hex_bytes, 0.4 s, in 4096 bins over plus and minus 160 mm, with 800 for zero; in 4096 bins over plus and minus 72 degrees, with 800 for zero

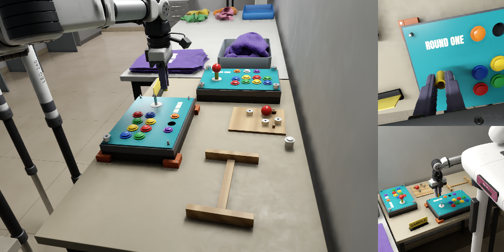R -101 351 834, 1 100 -1, -15 -1 -99, 13. Base. Camera 480, -4 52 85, 100 7 0

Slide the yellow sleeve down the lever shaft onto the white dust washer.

66280F7E7800800800FF4800800800
